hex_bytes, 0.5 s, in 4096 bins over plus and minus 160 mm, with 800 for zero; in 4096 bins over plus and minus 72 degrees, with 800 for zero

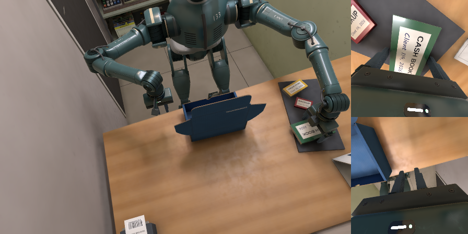R -168 849 507, 0 100 0, -98 0 -21, 26. L 457 936 421, 1 100 2, 28 1 -96, 102. Base. Camera 971, -11 87 48, 99 13 0

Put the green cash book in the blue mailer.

800800800800800800C2A7FE8017B18008008003BF800800800
